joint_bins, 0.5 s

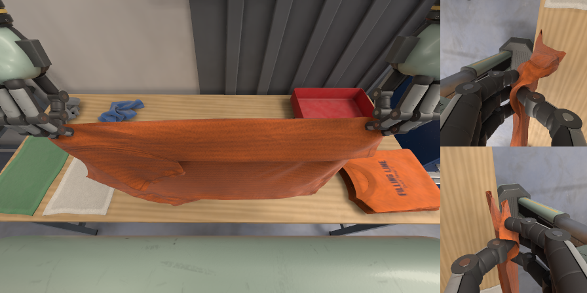R joints 169 37 -147 122 -83 64 -40, 327 -292 1337, -31 0 -95, -95 -1 31, 1, tips 0 -7 145, 23 -1 144, 0 11 148, -23 -1 144. L joints 170 38 -146 123 -83 65 -40, 317 289 1337, -32 0 -95, 95 0 -32, 2, tips 0 13 145, 23 -3 146, 0 -7 148, -23 0 147. Torso joints 867. Base. Head 0 57. Camera 122 0 1580, 54 0 -84, 0 -100 0

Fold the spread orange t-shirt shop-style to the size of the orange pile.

129 129 129 129 128 128 129 0 128 128 128 128 128 128 128 128 128 128 128 128 129 129 128 129 127 129 128 0 128 128 128 128 128 128 128 128 128 128 128 128 128 128 128 128 128 128
